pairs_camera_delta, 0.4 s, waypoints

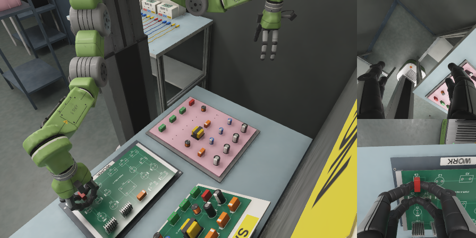R -276 235 699, 3 70 71, 64 -56 52, 5, tips 18 -9 145, 18 12 145, -18 4 145, -18 -5 145. L 344 -289 960, 3 70 71, -5 71 -70, 126, tips 18 74 147, 18 -74 147, -18 -74 147, -18 74 147. Base. Camera 682, -3 -70 -71

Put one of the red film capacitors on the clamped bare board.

R: position x=+1 y=+3 z=+4 grip=-5 thumb thumb_x=+0 thumb_y=+30 thumb_z=-20 index index_x=+0 index_y=-45 index_z=-34 middle middle_x=+0 middle_y=-42 middle_z=-36 ring ring_x=+0 ring_y=+41 ring_z=-33 | L: position x=+0 y=+0 z=+0 | base forward=+0 left=+0 turn_left=+0.0
